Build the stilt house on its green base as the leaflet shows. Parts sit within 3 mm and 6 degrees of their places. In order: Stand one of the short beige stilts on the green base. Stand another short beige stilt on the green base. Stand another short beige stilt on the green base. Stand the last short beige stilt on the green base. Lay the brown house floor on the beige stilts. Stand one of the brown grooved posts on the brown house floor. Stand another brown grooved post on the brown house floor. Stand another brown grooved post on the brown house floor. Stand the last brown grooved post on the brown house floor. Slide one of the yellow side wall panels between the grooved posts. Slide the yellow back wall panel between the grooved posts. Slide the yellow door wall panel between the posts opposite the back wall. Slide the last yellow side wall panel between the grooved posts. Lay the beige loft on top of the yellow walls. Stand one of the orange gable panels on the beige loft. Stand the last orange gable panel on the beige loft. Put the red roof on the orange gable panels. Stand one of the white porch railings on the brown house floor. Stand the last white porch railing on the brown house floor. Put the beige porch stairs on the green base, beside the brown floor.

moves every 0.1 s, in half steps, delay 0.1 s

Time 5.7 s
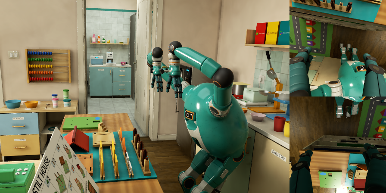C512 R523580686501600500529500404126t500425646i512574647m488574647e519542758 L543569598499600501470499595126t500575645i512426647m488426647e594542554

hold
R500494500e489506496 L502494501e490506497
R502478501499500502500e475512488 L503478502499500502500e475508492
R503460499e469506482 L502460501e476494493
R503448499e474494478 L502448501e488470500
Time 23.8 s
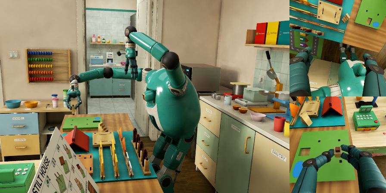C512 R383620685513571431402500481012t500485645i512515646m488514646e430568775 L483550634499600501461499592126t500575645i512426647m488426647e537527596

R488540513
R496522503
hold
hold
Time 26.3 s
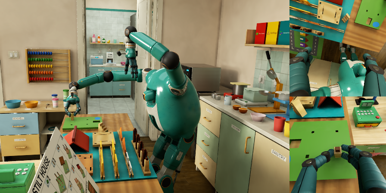C512 R382631687513570430402498480015t500483645i512516647m488516647e430575774 L483550634499600501461499592126t500575645i512426647m488426647e537527596

R500496498t500491500i500509500m500509500
R500488498t500490500i500509500m500509500
R500478500
R500464502m500504500
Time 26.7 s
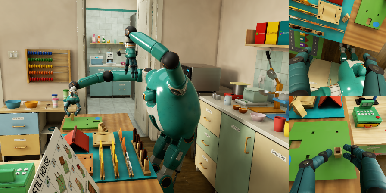C512 R382630686513570430402498480031t500475645i512524647m488523646e430575774 L483550634499600501460499592126t500575645i512426647m488426647e537527596

R500456502
R502462500
R502474498
R500486500
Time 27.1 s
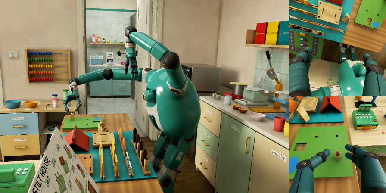C512 R382622686513570430402498480037t500472645i512527647m488527646e430570776 L483550634499600501461499592126t500575645i512426647m488426647e537527596

hold
hold
hold
R503482504 L501488494498496502500t500492500i500509500m500509500
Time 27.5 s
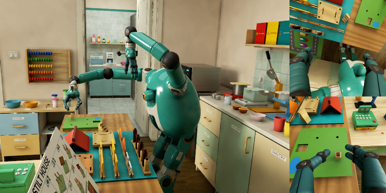C512 R382621686513570430402498480038t500472645i512527647m488527646e430569776 L483550634499600501461499592126t500575645i512426647m488426647e537527596

R509462511502504498500 L504482484496492503500t500488500i500512500m500512500e515484506
R524446533506512499500 L510506469489484505500t500489500i500511500m500511500e536484500
R543446556510518497500 L514538455485476506500t500491500i500511500m500511500e550500488
R552444567511520495500e531428591 L516554450483472510500t500493500i500511500m500511500
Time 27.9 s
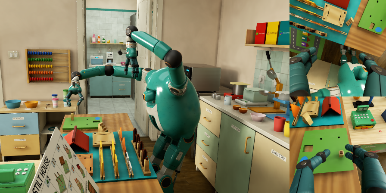C512 R385612692509572431401499486038t500472645i512527647m488527646e431564782 L484550629497600495452503588107t500563646i512439647m488439647e540525597

R554448569511522495500 L515560445483470510500t500494500i500511500m500511500
R554446571513522496500 L513562443483470510500t500494500i500511500m500511500
R556448571513522496500 L513560445483470510500t500494500i500511500m500511500
R556446571513522496500 L515558447483470510500t500493500i500511500m500511500
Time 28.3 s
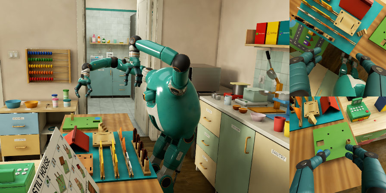C512 R397600707500578437400502503038t500472645i512527647m488527646e439549802 L487563617492598481434509574086t500555646i512452647m488452647e550529592

R556446571513522496500 L515560445481470508500t500492500i500511500m500511500
R554446571513522494500 L513560445481470508500t500491500i500511500m500511500
R554448571513522494500 L513560445483470510500t500491500i500505500m500505500
R554448569513522496500 L513560447483470510500t500491500i500504500m500504500
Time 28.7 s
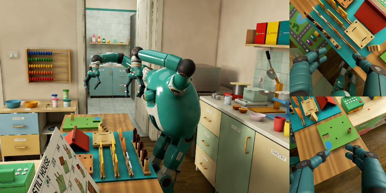C512 R409588722492583445402504521038t500472645i512527647m488527646e451542817 L490576605493594466418513555063t500545646i512465647m488465647e557535589

R554446569513522496500 L515560447481470510500t500490500
R554446569513522496500 L513560447481470510500t500498499i500505499m500505499
R554446571513522496500 L513562445483470510500t500491498i500510498m500510498
R554444571513524496500 L513562445483470510500t500497499i500502499m500502499
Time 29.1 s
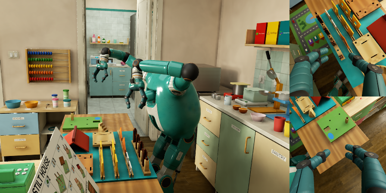C512 R420577738485588454408504538038t500472645i512527647m488527646e462540828 L492589593495588452406513533051t500537646i512469646m488469646e561540587

R554444569513522494500 L513560445483470508500t500489498i500504499m500504499
R550450567513520494500 L513560447481472508500t500500501i500495501m500495501e497512496
R545458562513520496500 L511560445481470510500e490510497
R531486542508514497500 L511558447483470510500
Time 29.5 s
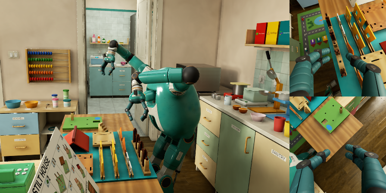C512 R431566753480592465416503554038t500472645i512527647m488527646e471542835 L495603580502580440401509509042t500530645i512471646m488471646e562544586

R517512522504506497500 L513562445483470510500
R507516507 L510564449483474510500
R502506500502500498500 L510562455485476508500
L506552470489484505500
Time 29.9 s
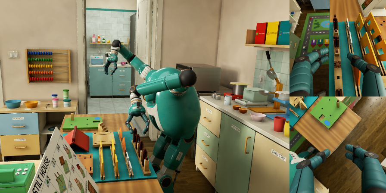C512 R435567758480593468418502558038t500472645i512527647m488527646e474544838 L498616569511573432401502487047t500533646i512468647m488468647e558548585

R498500500 L503540488496494501500
L502522496
hold
L500502502500500500500
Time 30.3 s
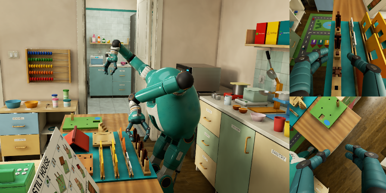C512 R435567758480593469418502558038t500472645i512527647m488527646e474543837 L499623566513570430402500482047t500533646i512468647m488468647e555551584

hold
L500500500
hold
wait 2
L501492490t500491500i500508500m500508500
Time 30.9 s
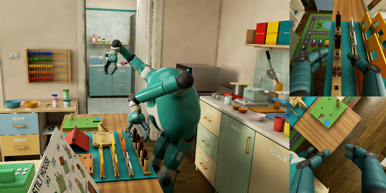C512 R435567758480593469418502558038t500472645i512527647m488527646e474543837 L499623566513570430402500482047t500533646i512468647m488468647e555551584

L502488482502498500500t500488500i500512500m500512500
L501510488t500487500i500512500m500512500
L500536496t500487500i500512500m500512500
L500544498t500497500i500502500m500502500
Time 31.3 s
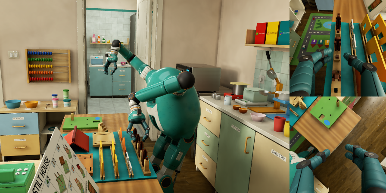C512 R435567758480593469418502558038t500472645i512527647m488527646e474543837 L499623563514571431402500481027t500522646i512478647m488478647e556551584

L500536500t500493497i500506498m500506498
L500520500t500485494i500512496m500512496
Lt500477489i500519493m500518493
Lm500518493
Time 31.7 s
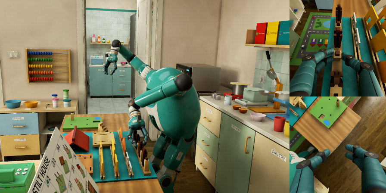C512 R435567757480593469418502558038t500472645i512527647m488527646e474543837 L499630563514571431402500481014t500515645i512484646m488484646e553553583

hold
L500502500
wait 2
L500486500
L500466500
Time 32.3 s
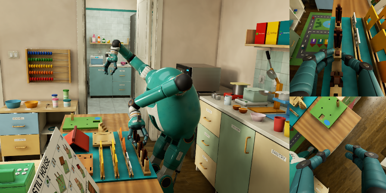C512 R435567758480593469418502558038t500472645i512527647m488527646e474543837 L499630563514571431402500481012t500514645i512485646m488485646e553553583

L500442500e517478506
L498424502e521474507
L495408505500502498500e523474507
L490402513500504498500e519476506
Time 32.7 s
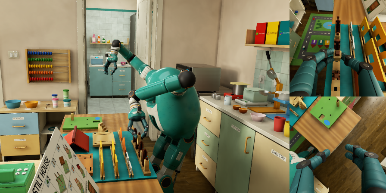C512 R435567758480593469418502558038t500472645i512527647m488527646e474543837 L499616564514571431402500481012t500514645i512485646m488485646e557549584

L471420539500514500500e497480506
L451452569500524500500e467482506
L441480583498528500500
L437494589500530500500
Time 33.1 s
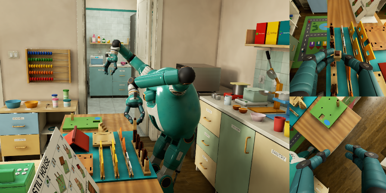C512 R435567757480593469418502558038t500472645i512527647m488527646e474543837 L491602574505571430400500494012t500514645i512485646m488485646e557545585

L436502591500532500500
L438508591500534500500
L438512591500532500500e425492517
L436514591502532500500e422492525
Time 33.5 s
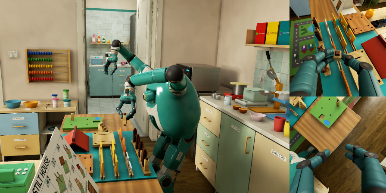C512 R435567757480593469418502558038t500472645i512527647m488527646e474543837 L477602594488571430402501518012t500514645i512485646m488485646e542543588

L437514589502532500500e424494527
L439516589500532500500e426504527
L437512589500532502500e427500533
L439514587502532500500e431500540
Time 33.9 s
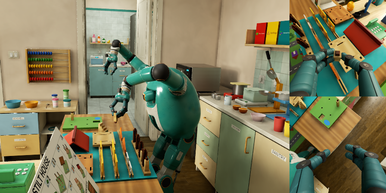C512 R435567757480593469418502558038t500472645i512527647m488527646e474543837 L463605614471571435409501541012t500514645i512485646m488485646e525542593

L439512589502534500500
L437510589500534500500
L437510589500532500500
L437512589502532500500
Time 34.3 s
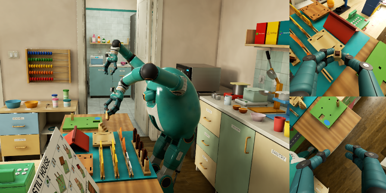C512 R435567757480593469418502558038t500472645i512527647m488527646e474543837 L449608633457571444422501562012t500514645i512485646m488485646e510543602

L437512589502532502500e450506546
L439512587500534502500e454506547
L437514589500534502500e456510547
L439518587500532500500
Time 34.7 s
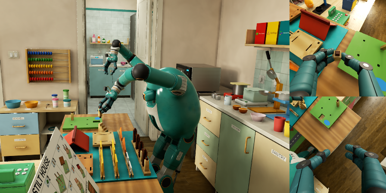C512 R435567758480593469418502558038t500472645i512527647m488527646e474543837 L435610653444571457439500579012t500514645i512485646m488485646e498545613

L437516587500532500500
L437516587502532500500
L437516587502534500500
L437518585500534500500e470518549
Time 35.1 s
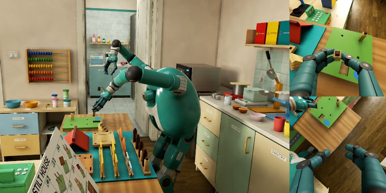C512 R435567758480593469418502558038t500472645i512527647m488527646e474543837 L420614672436571471459500591012t500514645i512485646m488485646e489549624

L442526581500530502500e472522549
L451536569502526502500e477528541
L469542542502516500500e485532526
L486540518502508500500
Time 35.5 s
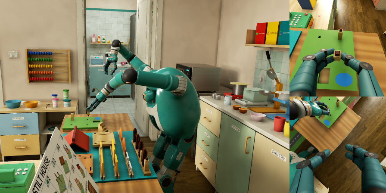C512 R435567758480593469418502558038t500472645i512527647m488527646e474543837 L409620689431571485479500598012t500514645i512485646m488485646e482554635

L498526504
hold
hold
hold
hold
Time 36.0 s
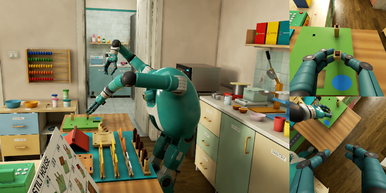C512 R435567758480593469418502558038t500472645i512527647m488527646e474543837 L408625690431571487481500598012t500514645i512485646m488485646e481559636

L498502498498498500500
L497504494498496500500
L497506494498496500500
L499510496
L500512500
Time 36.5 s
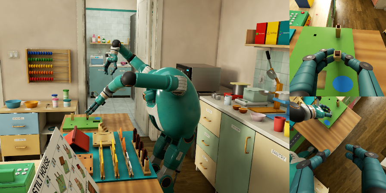C512 R435567758480593469418502558038t500472645i512527647m488527646e474543837 L407626689431571484479501598012t500514645i512485646m488485646e481559637

L500512500
L500510500i500518492
L500510500
L500508500
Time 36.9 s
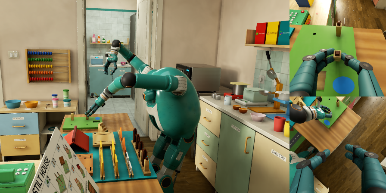C512 R435567758480593469418502558038t500472645i512527647m488527646e474543837 L407628689431571484478501598012t500514645i512485646m488485646e481561637

hold
hold
L500502500t500482492i500515494m500515494
Lt500493497i500507498m500506498
L500500500t500501500i500499500m500499500
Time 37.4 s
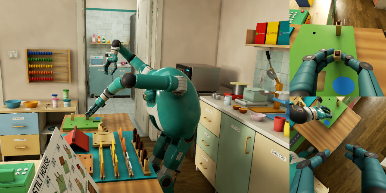C512 R435567757480593469418502558038t500472645i512527647m488527646e474543837 L407629689431571484478501598013t500514645i512485646m488485646e481561637

L500496500t500502500i500498500m500498500
L500480500t500503500i500497500m500497500
L500458498t500503500i500496500m500496500
L507432489500496502500t500511500i500490500m500490500
L517420474500490500500t500515500i500487500m500487500
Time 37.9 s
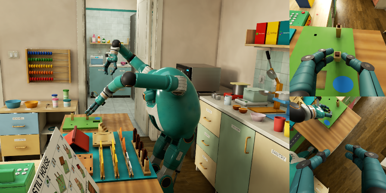C512 R435567758480593469418502558038t500472645i512527647m488527646e474543837 L407624689431571484478501598019t500518645i512481646m488481646e481558636

L533440448500484500500
L548470423500478500500t500507500e530466451
L557488410500472500500
L557492410500472500500
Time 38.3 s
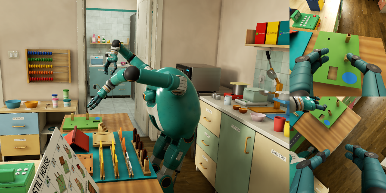C512 R435567758480593469418502558038t500472645i512527647m488527646e474543837 L414612678433570477468501595046t500532645i512469646m488469646e486549628

L559498411500472500500
L557498410500472500500
L557498410498472498500e540488451
L557500410498472498500e544486451
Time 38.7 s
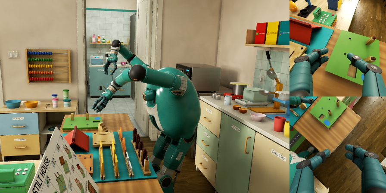C512 R435567758480593469418502558038t500472645i512527647m488527646e474543837 L427611658439570464449500586047t500533645i512468646m488468646e495547616

L557498412500472500500e549492450
L557496410500472500500e552494452
L559500411500472498500e554496454
L559498411500472498500e558498455
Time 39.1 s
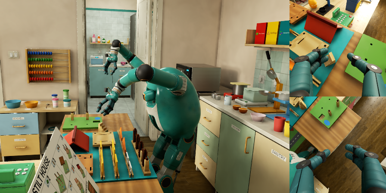C512 R435567758480593469418502558038t500472645i512527647m488527646e474543837 L440610639448570452432500574047t500533645i512468646m488468646e505545605

L557498410500472500500e562496457
L555496410500472500500
L555496410500472500500
L558496408500472498500
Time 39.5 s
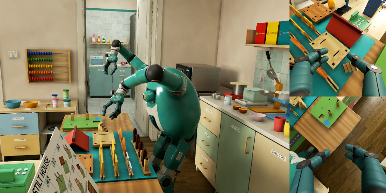C512 R435567758480593469418502558038t500472645i512527647m488527646e474543837 L453610619459571443419500558047t500533645i512468646m488468646e519544596

L558494408500472498500
L555492410500472500500
L555492410500472500500e571496483
L557490410500472500500
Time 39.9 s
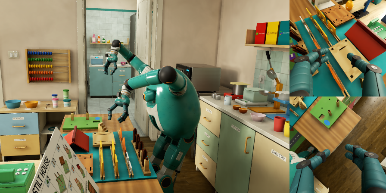C512 R435567757480593469418502558038t500472645i512527647m488527646e474543837 L466608599472571436408500540047t500533645i512468646m488468646e535545588

L557490410500472500500
L556492408498472498500
L556492408498472498500
L555496410500472500500
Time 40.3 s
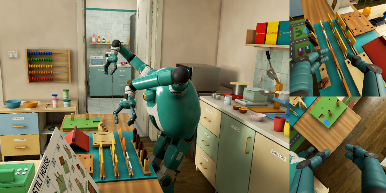C512 R435567757480593469418502558038t500472645i512527647m488527646e474543837 L479606579486571431402500520047t500533645i512468646m488468646e551545586

L555500410500472500500
L556504408498472500500
L558508408498472500500
L555514412500474500500
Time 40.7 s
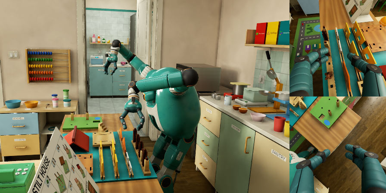C512 R435567758480593469418502558038t500472645i512527647m488527646e474543837 L492606559501571430400500499047t500533645i512468646m488468646e562547585

L548530423500478500500
L538546438498482500500
L523548465498490500500e492504499
L510542487500496500500
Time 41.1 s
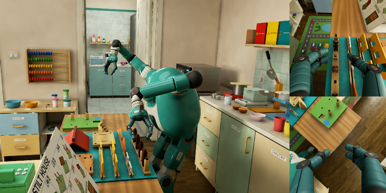C512 R435567758480593469418502558038t500472645i512527647m488527646e474543837 L503613542513571431402500482047t500533645i512468646m488468646e566550585

L500524498
hold
hold
hold
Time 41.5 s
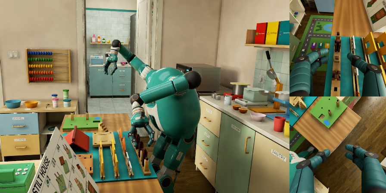C512 R435567758480593469418502558038t500472645i512527647m488527646e474543837 L504619540514571431402500480047t500533645i512468646m488468646e564550584

hold
L500514502t500492500i500508500m500508500
L500528502t500489500i500512500m500511500
L500540500t500489500i500512500m500511500
L502542500t500489500i500512500m500511500
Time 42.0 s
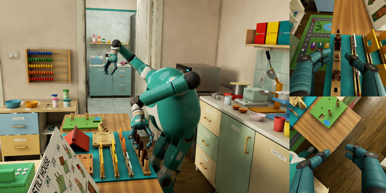C512 R435567758480593469418502558038t500472645i512527647m488527646e474543837 L504623540514571431402500480031t500525645i512476646m488476646e563550584

L502538500t500489500i500511500m500511500
L502530500t500497499i500502499m500502499
L500516500t500491496i500507497m500507497
Lt500483492i500514494m500512495
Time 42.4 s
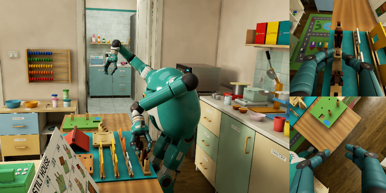C512 R435567758480593469418502558038t500472645i512527647m488527646e474543837 L504630540514571431402500480016t500517645i512484646m488484646e561552583

Lt500479490i500517493m500516494
hold
hold
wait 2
L500484500m500516494
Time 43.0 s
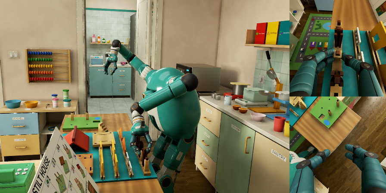C512 R435567758480593469418502558038t500472645i512527647m488527646e474543837 L504630540514571431402500480012t500515644i512486646m488485645e561553583

L498466500
L498444500
L500426500
L495408505500502500500
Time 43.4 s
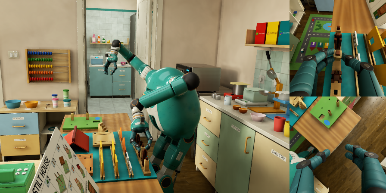C512 R435567757480593469418502558038t500472645i512527647m488527646e474543837 L504623540514571431402500480012t500515644i512486646m488485646e563551584

L486402512500504498500
L465424536500512498500
L444452560500522500500
L430478574500528500500e466484502
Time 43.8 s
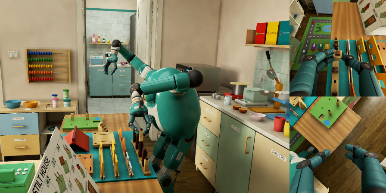C512 R435567758480593469418502558038t500472645i512527647m488527646e474543837 L500605544511572431401501485012t500515644i512486646m488485646e566548585

L426494577500530500500
L424502579500530500500
L426508579500530500500
L426510577500530502500
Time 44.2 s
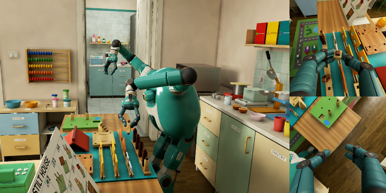C512 R435567758480593469418502558038t500472645i512527647m488527646e474543837 L484602561496571430400501506012t500515644i512486646m488485646e557545585

L426512577500528502500
L426516577500530500500e434496510
R500500500 L426516577500530500500e434494514
L428514578500530500500
